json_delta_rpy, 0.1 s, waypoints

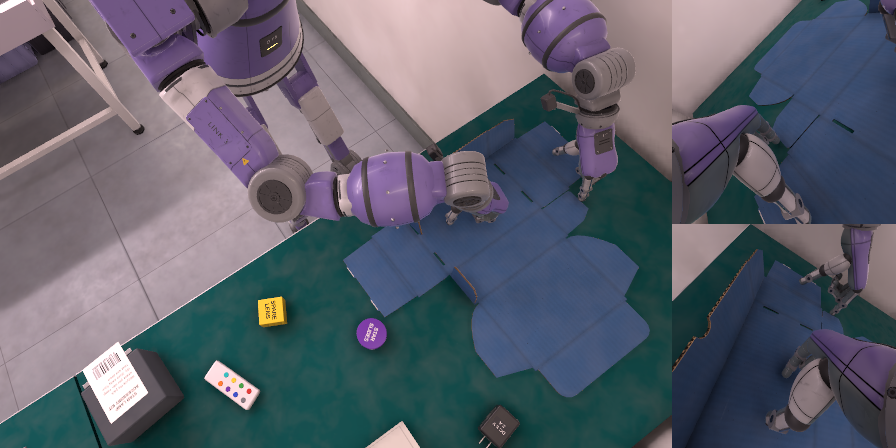R 514 103 25, -7 -25 -97, 29 92 -26, 32, tips 15 13 124, 15 77 125, 6 43 74, -10 40 66. L 581 325 20, -13 6 -99, -93 35 14, 64, tips 15 8 124, 11 -99 125, 6 -43 74, -10 -40 66. Base. Camera 673 -244 830, -36 16 -92, 61 79 -10

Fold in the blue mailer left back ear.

{"right": {"position": {"x": -1.3, "y": -2.3, "z": -8.5}, "rotation": {"roll": -1.1, "pitch": 0.6, "yaw": -0.1}, "grip": 0.41, "thumb": {"thumb_x": -0.6, "thumb_y": 0.0, "thumb_z": -0.1}, "index": {"index_x": 0.0, "index_y": 16.5, "index_z": 0.0}, "middle": {"middle_x": -0.1, "middle_y": -0.6, "middle_z": 0.1}, "ring": {"ring_x": 0.0, "ring_y": 0.5, "ring_z": -0.2}}, "left": {"position": {"x": 0.3, "y": -2.0, "z": -3.8}, "rotation": {"roll": -13.9, "pitch": 1.3, "yaw": 0.9}, "grip": 0.66, "thumb": {"thumb_x": 0.1, "thumb_y": -0.7, "thumb_z": 0.0}, "index": {"index_x": 6.6, "index_y": -2.1, "index_z": 0.2}, "middle": {"middle_x": -0.1, "middle_y": 0.2, "middle_z": 0.3}, "ring": {"ring_x": -0.7, "ring_y": 0.5, "ring_z": 0.1}}, "base": {"forward": 0.3, "left": 0.0, "turn_left": 0.0}}
